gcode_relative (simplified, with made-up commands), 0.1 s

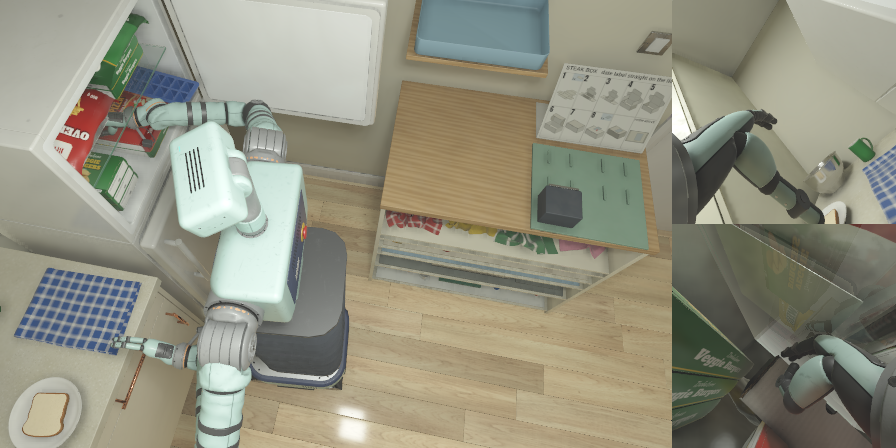R 565 -335 1240, 79 26 -56, 53 17 83, 37, tips 18 37 68, 20 83 106, 4 91 107. L 316 229 1115, 88 1 -47, -47 0 -88, 81, tips 13 26 94, 17 -104 94, 4 -104 95. Base. Camera -232 382 2250, 5 -44 -90, -100 -10 -1

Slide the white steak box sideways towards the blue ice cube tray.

T1 G91 G1 X1.3 Y2.8 Z0.1 A0.4 B0.1 C0.1 S37.8
T1 M100 (middle) 0.0 1.0 -1.3
